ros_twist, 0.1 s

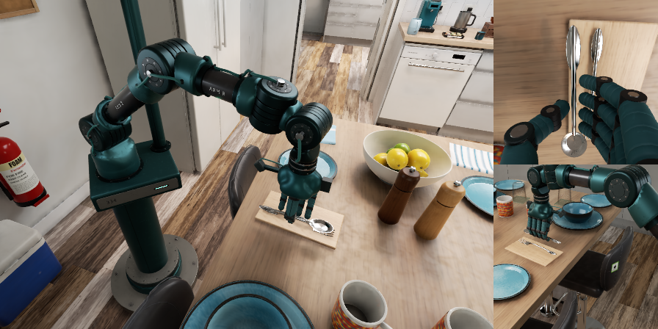R 620 389 66, 0 0 -100, -66 75 0, 10, tips 0 -17 145, 35 12 147, 12 11 147, -12 11 147, -35 10 147. Camera 978 76 583, -70 35 -62, 43 90 2

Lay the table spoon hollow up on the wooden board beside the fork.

twist: {linear: {x: -0.103, y: 0.138, z: -0.041}, angular: {x: 0.02, y: 0.02, z: -0.14}}
gripper: {position: 0.000}
thumb: {thumb_x: 0.000, thumb_y: 0.000, thumb_z: 0.000}
index: {index_x: 0.000, index_y: 0.000, index_z: 0.000}
middle: {middle_x: 0.000, middle_y: 0.000, middle_z: 0.000}
ring: {ring_x: 0.000, ring_y: 0.000, ring_z: 0.000}
little: {little_x: 0.000, little_y: 0.000, little_z: 0.000}
